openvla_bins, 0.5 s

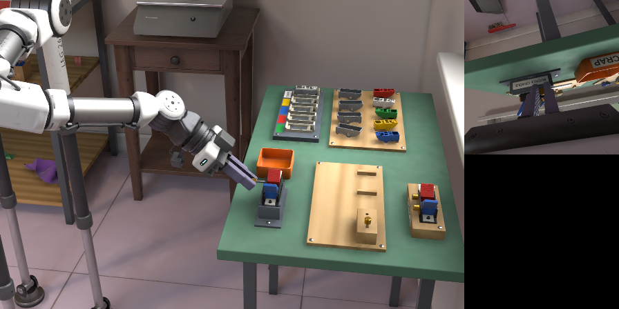R 35 53 1350, 75 62 21, 17 -49 85, 10. Base. Camera 760, -2 -87 -50

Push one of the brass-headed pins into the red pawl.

138 129 127 128 128 128 0 128 128 128
